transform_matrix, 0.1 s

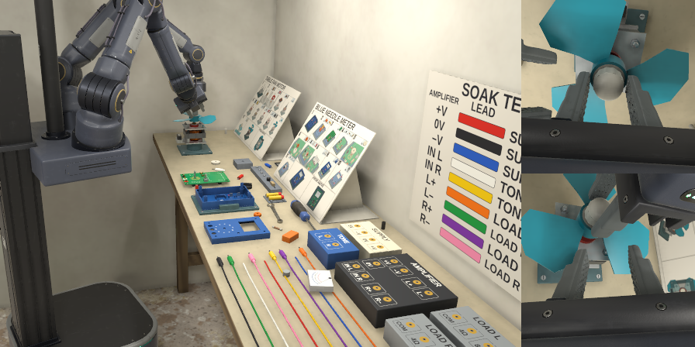R 508 51 176, 54 54 -64, 84 -29 47, 40. L 530 110 164, 0 0 -100, 30 95 0, 37. Base. Camera -445 -1731 646, 55 77 -34, 82 -57 3
right matrix: -0.071 0.836 0.545 0.508 0.788 -0.288 0.545 0.051 0.612 0.468 -0.638 0.176; gripper: 0.040
left matrix: -0.955 0.297 -0.001 0.530 0.297 0.955 0.000 0.110 0.000 0.000 -1.000 0.164; gripper: 0.037
base: 0.000 0.000 0.000

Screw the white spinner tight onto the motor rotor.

right matrix: -0.071 0.836 0.545 0.508 0.788 -0.288 0.545 0.051 0.612 0.468 -0.637 0.176
left matrix: -0.955 0.295 -0.001 0.531 0.295 0.956 0.000 0.110 0.001 -0.001 -1.000 0.164; gripper: 0.000
